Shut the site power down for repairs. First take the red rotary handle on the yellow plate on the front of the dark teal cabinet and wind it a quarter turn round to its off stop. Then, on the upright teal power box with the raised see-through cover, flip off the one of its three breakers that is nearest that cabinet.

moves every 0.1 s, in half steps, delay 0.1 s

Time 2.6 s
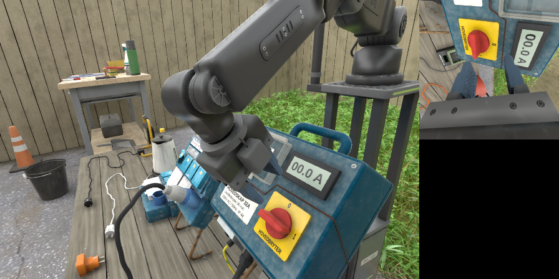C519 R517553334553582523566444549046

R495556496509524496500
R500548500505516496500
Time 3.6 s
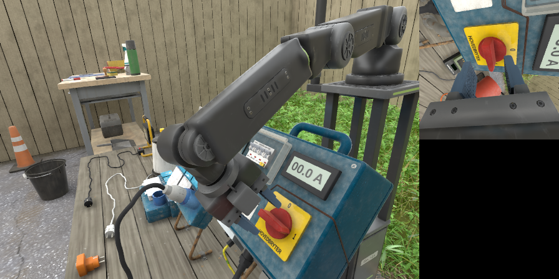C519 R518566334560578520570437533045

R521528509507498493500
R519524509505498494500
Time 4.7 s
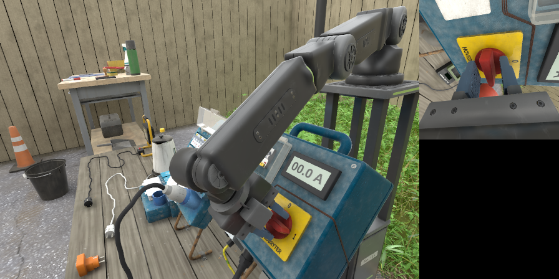C519 R523572336564573524566432531033

hold
hold
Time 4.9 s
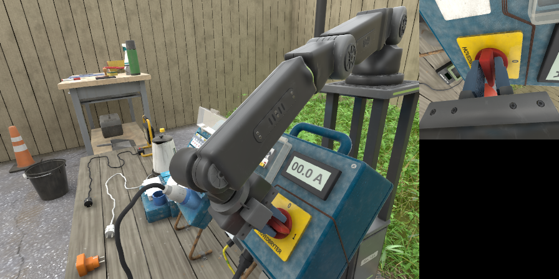C519 R523572336564573524566432531016

hold
R500500500497498500500
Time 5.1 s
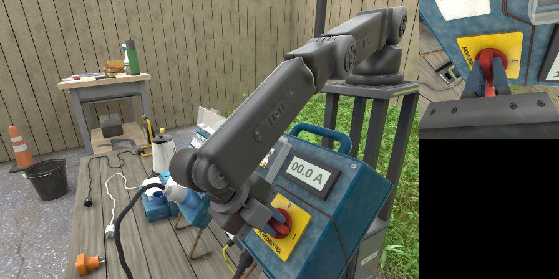C519 R523572336564573525566431531016

R500500500486486495500
R500500500474470492500
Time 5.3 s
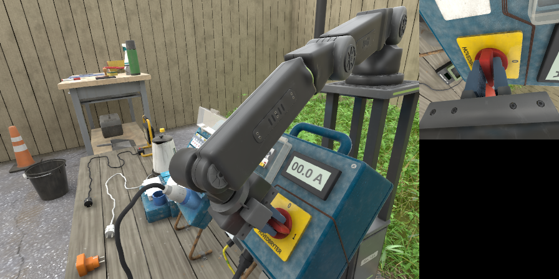C519 R523572336564573524565431532016

R500500500461452487500
R499500498447438482500
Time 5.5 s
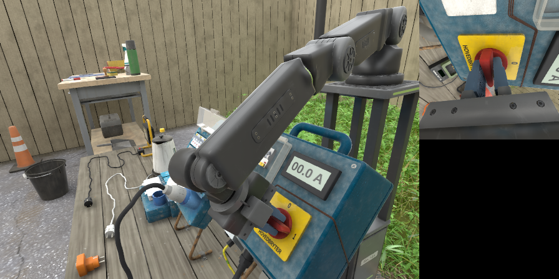C519 R523572336565572524556433548016

R499500498438428479500
R497500500432424478500
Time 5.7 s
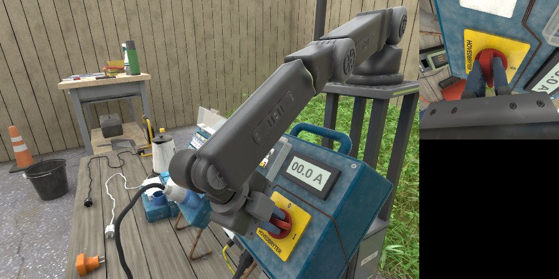C519 R523572336565572525537442573016

R497498500432426478500
R497498500435430478500
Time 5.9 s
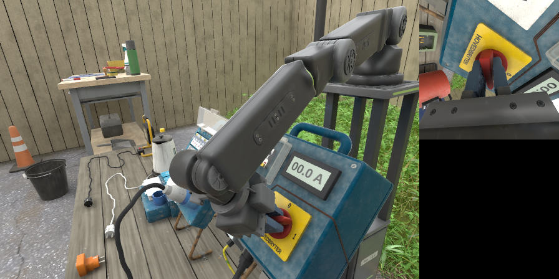C519 R523572336565572525516455588016

R497496500444438481500
R496496501454448484500
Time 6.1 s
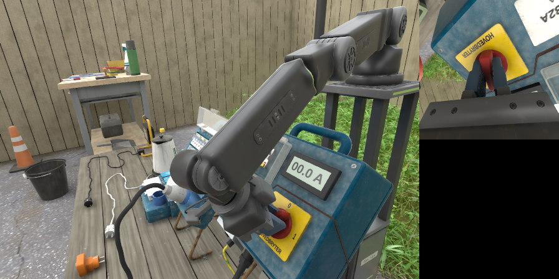C519 R523573336565572524489477597015

R496494501467462489500
R496494501478478494500
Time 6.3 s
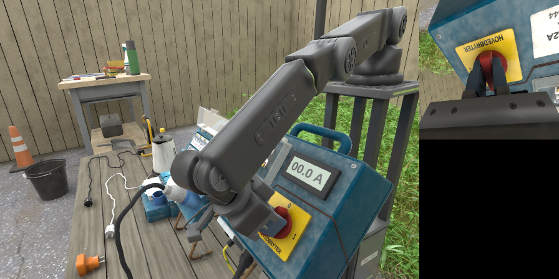C519 R523573336564572525468496595014

R496494501488490497500
hold
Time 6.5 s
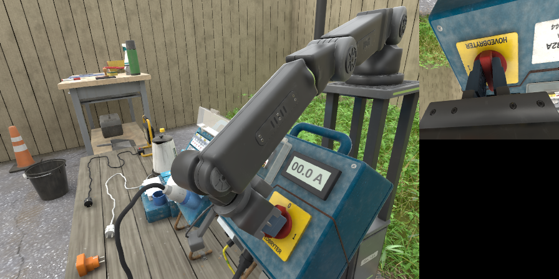C519 R523573336564573526460503591014

hold
R496496498497500500516
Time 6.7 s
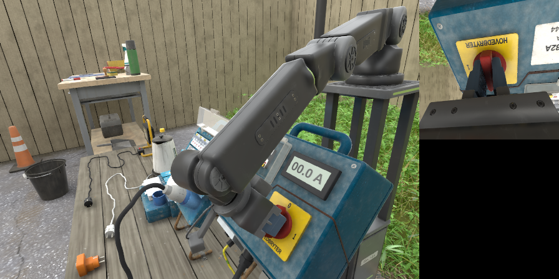C519 R523573336564572526458505591014

hold
hold
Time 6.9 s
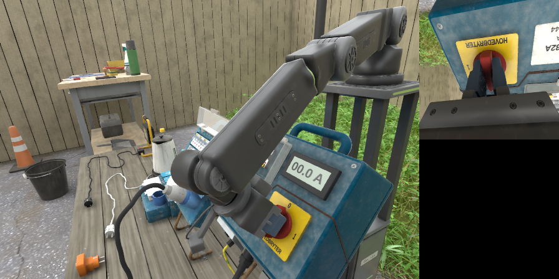C519 R523573336564572526458505591014

hold
hold
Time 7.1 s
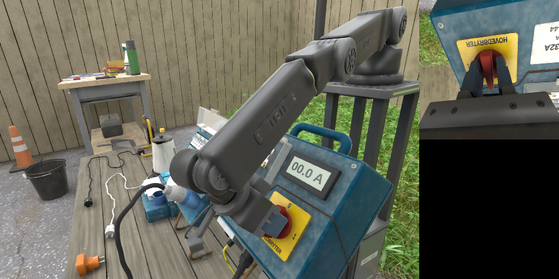C519 R523572336564573525458506591030

hold
R497496500498500501516
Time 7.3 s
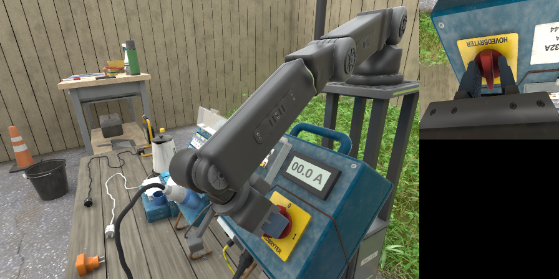C519 R523572336564573525458506591030

R485478496496502505500
R470458492493504510500
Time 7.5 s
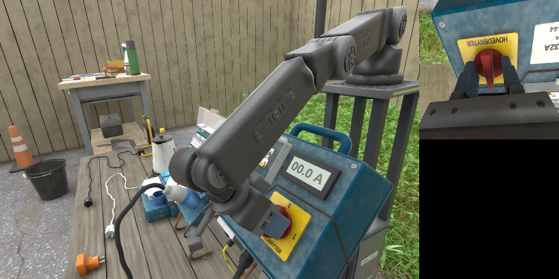C519 R522571336564573524458506591043

R457446502495510516500
R451444518500516517500
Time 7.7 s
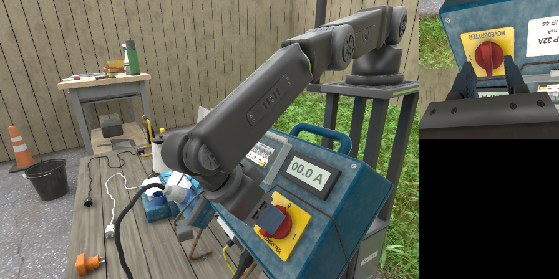C519 R518566335561577521460507591046

R456460542508522514500
R467482561515526511500
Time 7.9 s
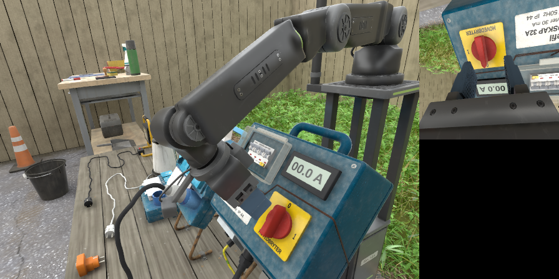C519 R512560339556581517469502595046

R473494569520530510500
R475496570520530510500
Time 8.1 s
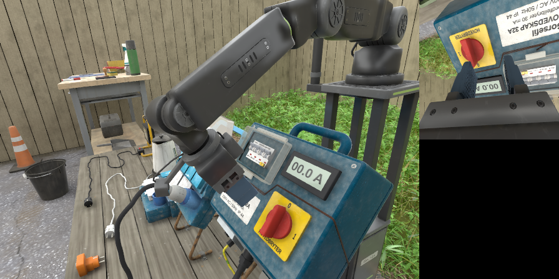C519 R509559347555582516479494598046

R475498570519528509500
R475498570520528508500
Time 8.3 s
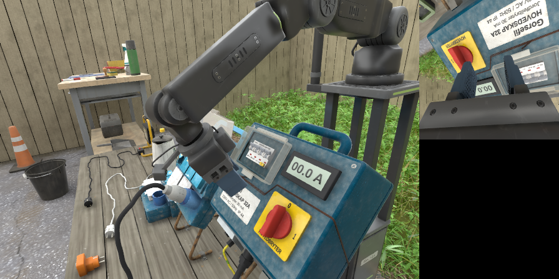C519 R507559353554582516488489599046

R473498569521530509500
R475496570521530509500
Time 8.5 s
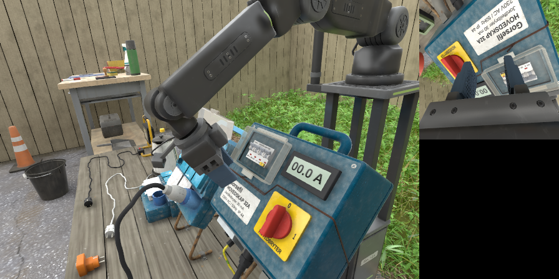C519 R503558362553583517502479598046

R475496570519528509500
R475496570519528509500
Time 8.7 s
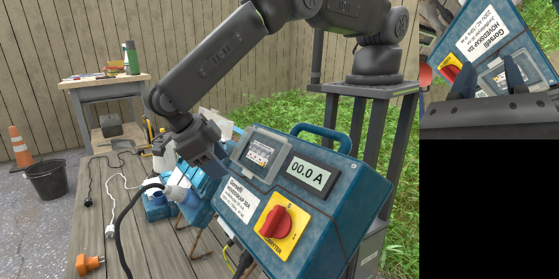C519 R501558368553583517511474596046

R473498569520528508500
R473498569520528508500
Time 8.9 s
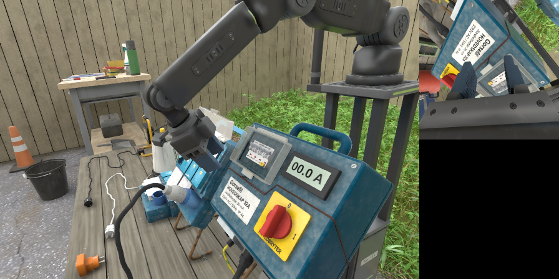C519 R499558375552584517522468592046

R475498570521530509500
R475496570520530510500
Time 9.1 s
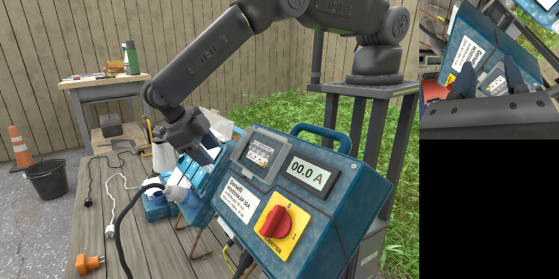C519 R495558385551584518536460584046

R475496570519528509500
R475496570520528508500
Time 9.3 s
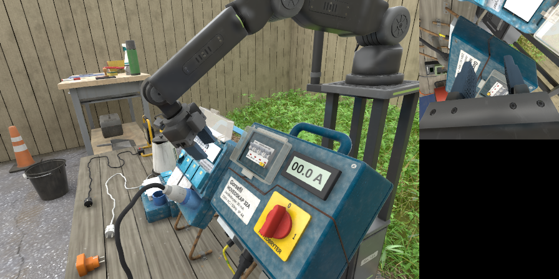C519 R492557393550585518546456577046

R475498570521528509500
R475498570520528510500
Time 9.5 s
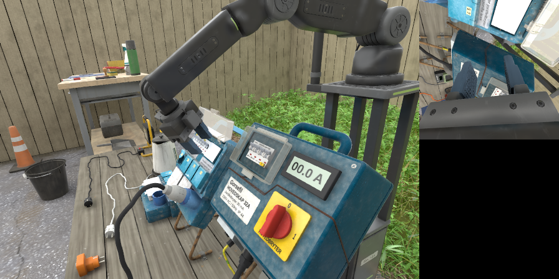C519 R489557400550585520555452568046

R475500575519530509500
R478506578520528508500
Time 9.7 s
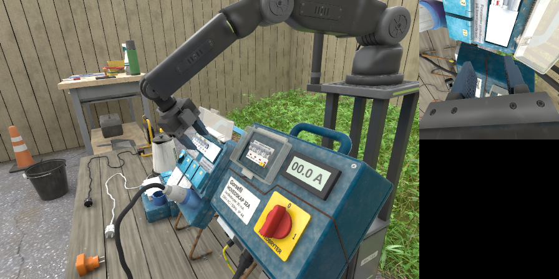C519 R487556406549585520562450560046

R480514581519526509500
R483518579517524510500
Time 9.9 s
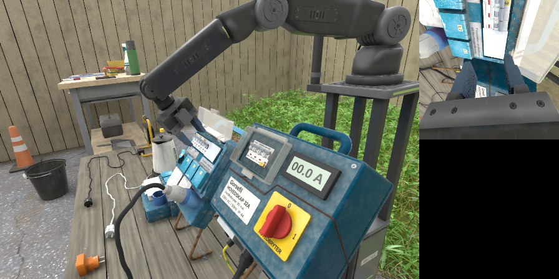C519 R485557415549585521569448550046

R490518564512518506500
R496516545508510504500
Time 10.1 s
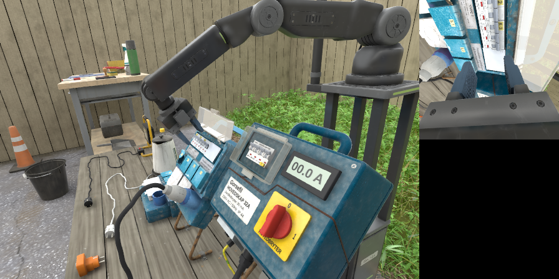C519 R483560424548585522576447539046

R499510523504504502500
hold
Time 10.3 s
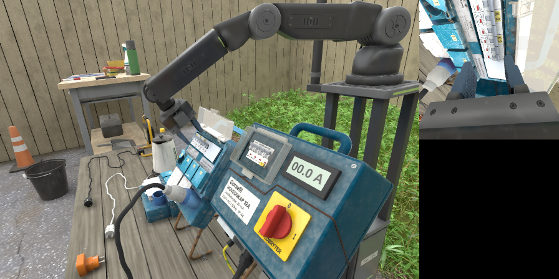C519 R483561427548585522577447536046

R500500500
hold
R502502499
R507512503
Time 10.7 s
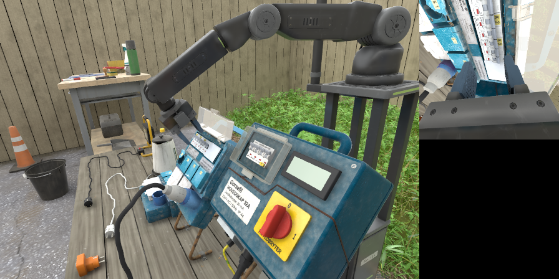C519 R483561428547585523577448537046

R514524505
R519532506
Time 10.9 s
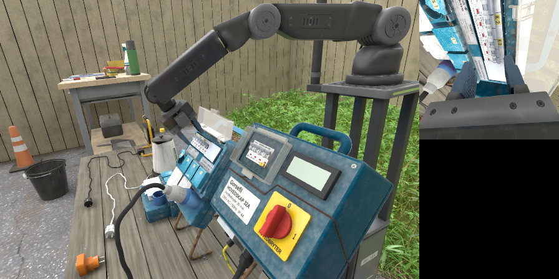C519 R484563428547585523577447537046

R520532508
R515524507
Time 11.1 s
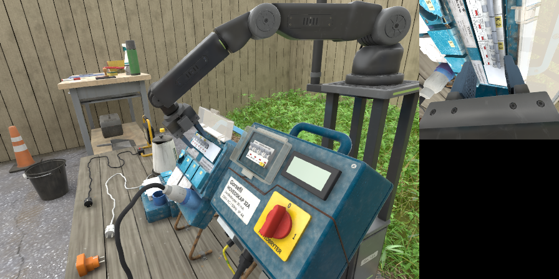C519 R486567428548585523577447537046

R510516503
R503512500
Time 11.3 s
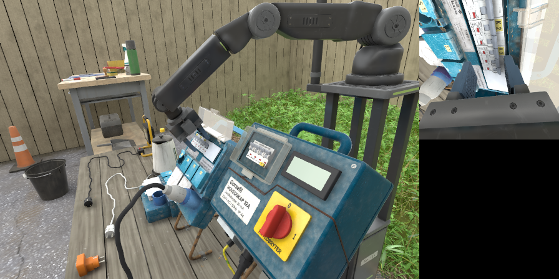C519 R488569429547585523577448537046

R496510498
R492508496
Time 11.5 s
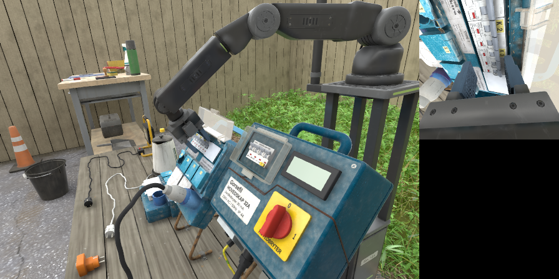C519 R488570429547585523577448537046

R492508496
R489508495
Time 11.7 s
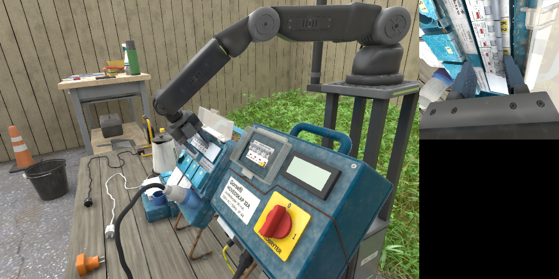C519 R487571429548585523577447536047

R487510492
R484512492
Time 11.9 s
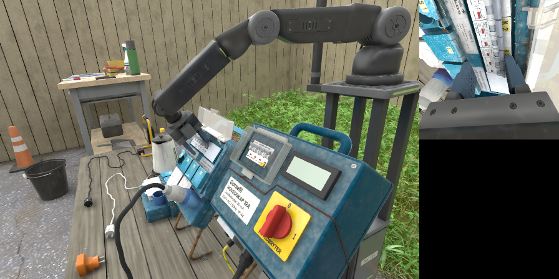C519 R487571429549584523576446536048

R483514490
R491512494
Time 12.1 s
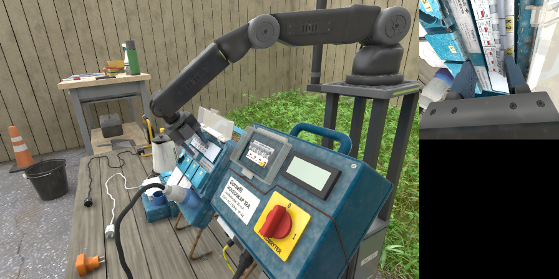C519 R485571428548585523577447536046

hold
hold
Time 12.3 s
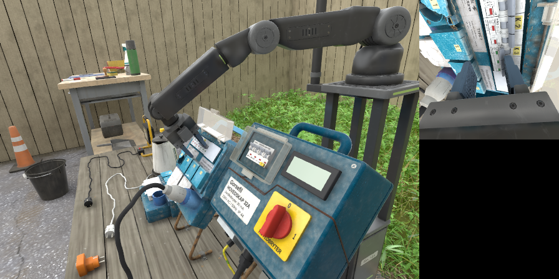C519 R484573427548585523577447536046

hold
R493488497
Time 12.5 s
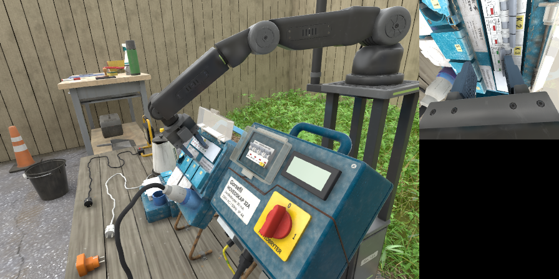C519 R484573427548585523577447537046

R483472493500500500540
R472452486500500503540
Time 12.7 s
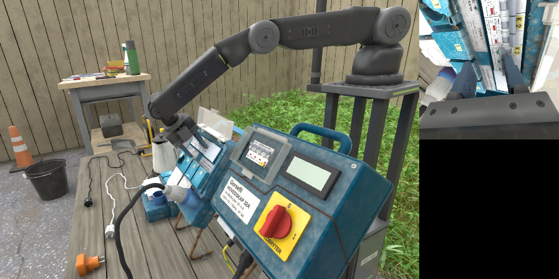C519 R484572427547585523577447537046

R469440481501500504540
R465432476500498507540
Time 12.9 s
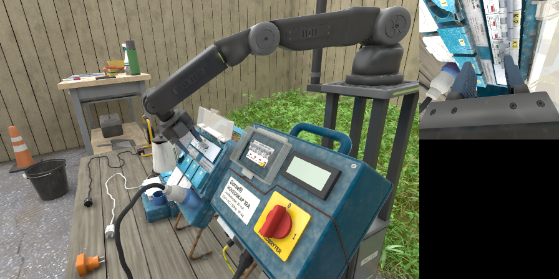C519 R480565425546586522577449537046

R467436475500498510540
R474450477500498510534
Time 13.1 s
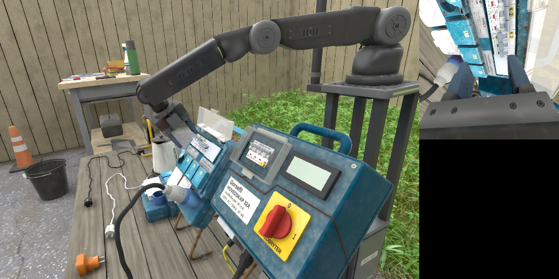C519 R477560423544587523578450537060

R483466483497498507500
R491482491
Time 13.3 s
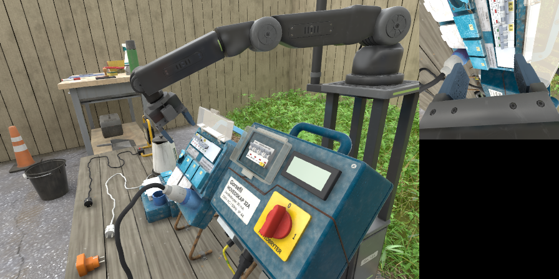C519 R474554421541588523580453538078

R496494498501500502500
hold
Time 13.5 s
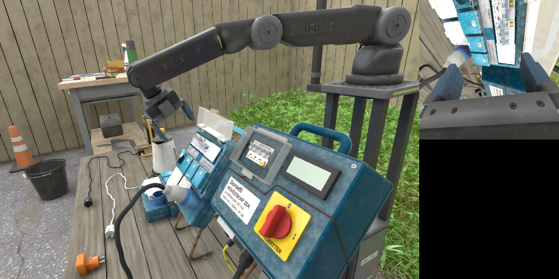C519 R473551419539589522580455539094

R501502502500500500500
hold
